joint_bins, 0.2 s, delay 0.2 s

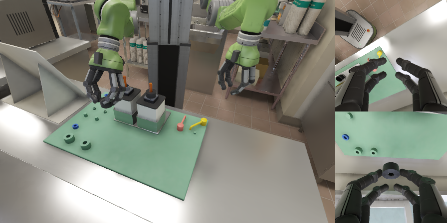R joints -4 -16 58 72 138 102 76, 591 -208 1038, 49 -14 -86, 28 96 0, 34, tips 18 -25 147, 18 25 146, -18 13 143, -18 -14 143. L joints 2 -12 77 47 121 146 -23, 512 214 1051, 0 0 -100, 79 61 0, 21, tips 18 18 147, 18 -18 146, -18 -18 147, -18 18 147. Torso joints 841. Base. Camera 1013 -21 1353, -77 2 -64, 0 100 4

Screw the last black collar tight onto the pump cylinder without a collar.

123 95 140 159 123 142 116 39 128 127 128 128 130 128 128 129 129 128 126 129 128 128 128 128 128 128 128 43 128 128 128 128 128 128 128 128 128 128 128 128 128 128 128 128
